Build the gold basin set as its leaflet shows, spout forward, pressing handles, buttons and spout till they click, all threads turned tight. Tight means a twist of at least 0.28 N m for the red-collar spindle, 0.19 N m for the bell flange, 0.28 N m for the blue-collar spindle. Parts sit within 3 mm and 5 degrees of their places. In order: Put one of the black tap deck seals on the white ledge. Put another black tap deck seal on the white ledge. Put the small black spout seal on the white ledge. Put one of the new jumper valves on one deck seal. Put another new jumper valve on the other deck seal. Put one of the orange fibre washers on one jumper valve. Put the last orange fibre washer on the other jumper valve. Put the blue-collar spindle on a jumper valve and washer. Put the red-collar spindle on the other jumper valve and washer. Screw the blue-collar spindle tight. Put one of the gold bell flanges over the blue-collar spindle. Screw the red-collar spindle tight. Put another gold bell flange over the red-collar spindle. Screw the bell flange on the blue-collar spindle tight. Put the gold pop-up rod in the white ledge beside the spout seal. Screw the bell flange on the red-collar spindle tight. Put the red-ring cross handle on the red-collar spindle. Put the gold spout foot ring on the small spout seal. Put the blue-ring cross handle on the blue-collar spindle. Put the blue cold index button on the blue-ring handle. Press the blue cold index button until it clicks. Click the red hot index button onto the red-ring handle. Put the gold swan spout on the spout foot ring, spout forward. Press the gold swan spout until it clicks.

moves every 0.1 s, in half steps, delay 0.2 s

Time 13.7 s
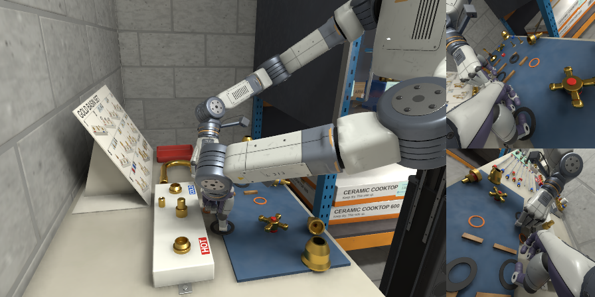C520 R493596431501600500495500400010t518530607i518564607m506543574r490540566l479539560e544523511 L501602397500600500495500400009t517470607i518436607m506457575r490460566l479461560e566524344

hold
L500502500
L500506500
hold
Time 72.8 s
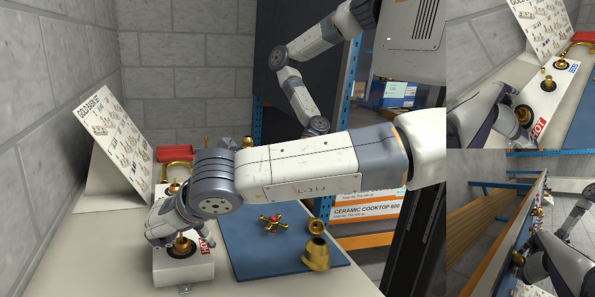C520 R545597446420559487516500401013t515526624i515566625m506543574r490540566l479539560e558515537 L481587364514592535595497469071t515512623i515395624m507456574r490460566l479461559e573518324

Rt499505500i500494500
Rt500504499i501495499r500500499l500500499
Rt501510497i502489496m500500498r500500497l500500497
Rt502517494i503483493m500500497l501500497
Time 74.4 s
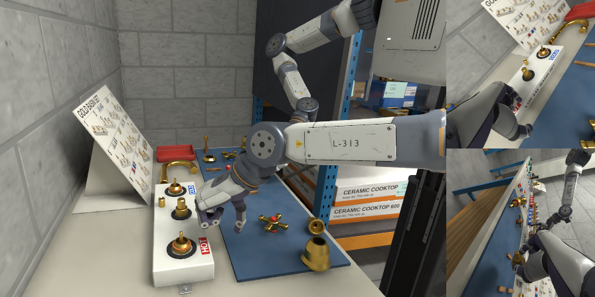C520 R536584443435575488502486401006t515531624i516561626m507544565r490541557l479540552e555504541 L501585372507600506597494475034t515487625i515420625m507456574r490460566l479461559e583515312

R440478484483516468500 L581502538459492509500t500501500i500501500r500500501l500500501e495530530
R441480482483516468500r500502499l500501500 L581502538458492508500t500495499i500505499m500500499r500500499l501500499e487532539
R440482484483518466500 L583504539458492508500t500497500i499500500m499500500r500500499l501500500e482538551
R440482484483518466500 L583506539458492508500t500496500i500504500m500500499l501500499e484544560
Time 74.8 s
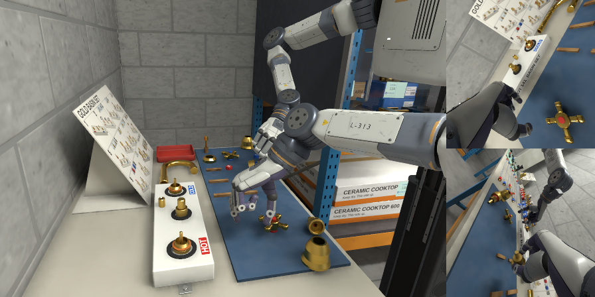C520 R524580439454587484485475404007t516531624i516561626m507545563r490542556l478541551e551499540 L519585379501597477599495484031t515486624i516423625m507456575r490460566l478461560e584522317

R440484484483518466500 L581508538461494508500t499500500i500498500m500500501r500500501l500500501e485544567
R441486482481518467500 L581510538462494506500e488544573
R441488485481518467500 L580510537463494505500t500501500e491544576
R441488485483518466500 L578510535465494506500
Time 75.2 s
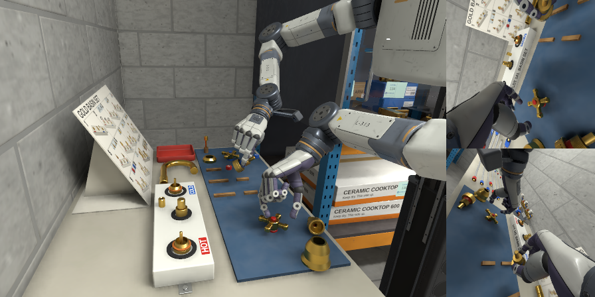C520 R514577436471593479469470410007t516531624i516561626m507545563r490543556l478542551e547496537 L533586385498589454599497489025t515482624i515426625m506456574r490460566l479461559e582528325

R444488488484516470500 L566512537473496506500e542566570
R454492488486512474500 L547512526480496504500l500500499e610594561
R464494489489510479500 L533510508482494502500e620584546
R467494489489510479500 L527508500483496504500e580548534
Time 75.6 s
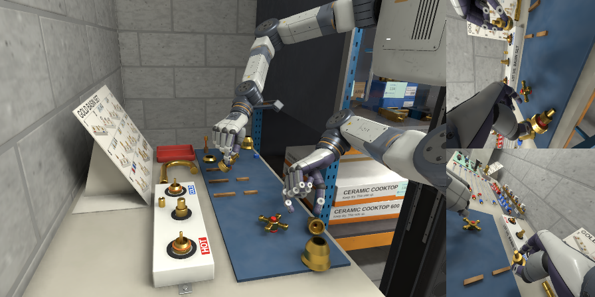C520 R503575432490595470451469418007t516531624i516561626m507545563r490543556l478542551e542493532 L548587392496576436600499493027t515483624i515424625m506456575r490460566l479461560e583538340

R458494487487514475500 L516504501e529518518
R445496486484516470500
R438496485483516468500 L497502500499500499500
R435496485484516467500
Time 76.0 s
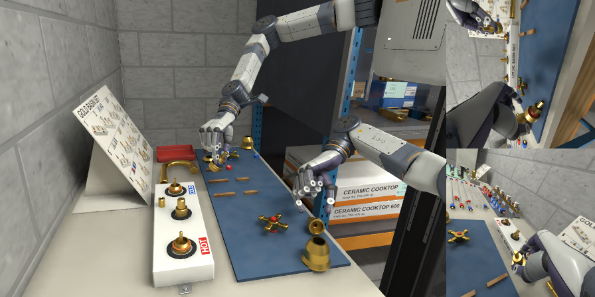C520 R495574429504592461439472426007t516531624i516561626m507545563r490543556l478542551e536491526 L554588394497570428600501496028t515483624i515424625m506456575r490460566l478461559e600550347

R440498484484518467500
R442498483483518468500
R444500485484516470500
R441500485484516470500
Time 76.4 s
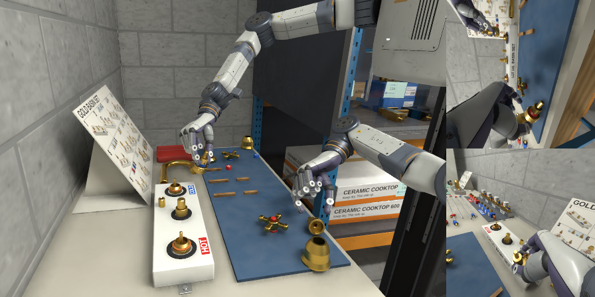C520 R484573425520584450425480437007t516531624i516561626m507545563r490543556l478542551e530489516 L553588394497569428600500496028t515483624i515424625m506456575r490460566l478461559e600550347

R443502486484516470500
R453506487486516471500
R463506491486514471500
R471504493487514475500
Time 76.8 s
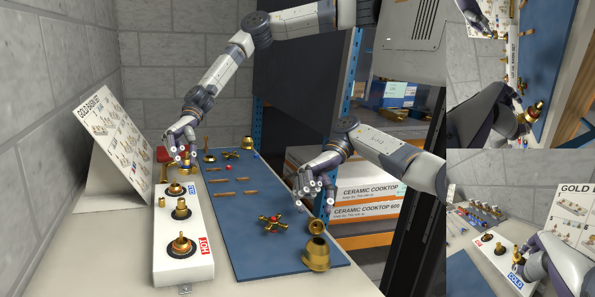C520 R474573422529574440417489446007t516531624i516561626m507545563r490543556l478542551e527490507 L553588394497569428600500496028t515483624i515424625m506456575r490460566l478461559e600550347

R483504498491510484500
hold
hold
hold
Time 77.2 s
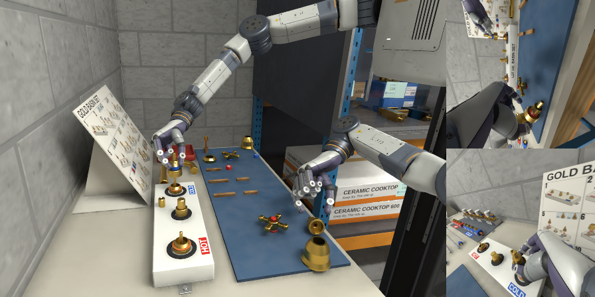C520 R468573420535563431411500454007t516531624i516561626m507545563r490543556l478542551e526494499 L553588394497569428600500496028t515483624i515424625m506456575r490460566l478461559e600550347

R501500499503500505500 L501502501
R500506497505500510500 L501508501500502500500e517506502
R501518499 L503522503e532512507
R501532501 L503534500e540516509
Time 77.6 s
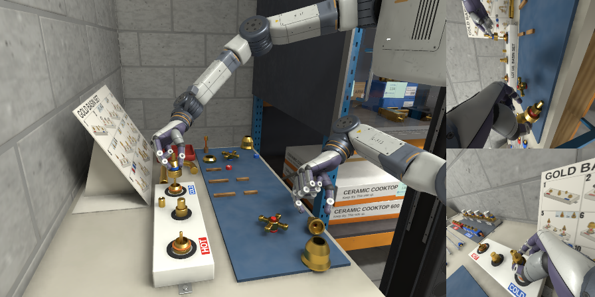C520 R468574420535563431411499454007t516531624i516561626m507545563r490543556l478542551e526494499 L553589394497569428600500496028t515483624i515424625m506456575r490460566l478461559e600550347

R503532500 L501534501e535514509
R500526500 L500526500t500495500i500504500e527510508
R499516499 L500518500e522506506
R500512500t501513496i502486495 L500512500t500495500e520506505
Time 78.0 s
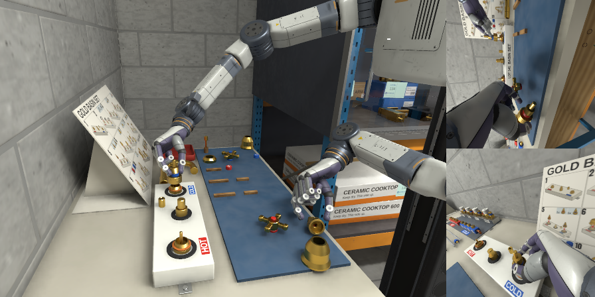C520 R468579420533565432411497454007t516531624i516561626m507545563r490543556l478542551e526498498 L554594394497569428600500495028t515483624i515424625m506456575r490460566l478461559e606553349

R500506500t500505499i500495499 L500506500t500496500i500504500e519506506
Rt500499500i500501500 Lt500496500e517506505
Rt500497500i500504500 Lt500496500i500503500
Rt500496500i500505500 Lt500496500i500503500
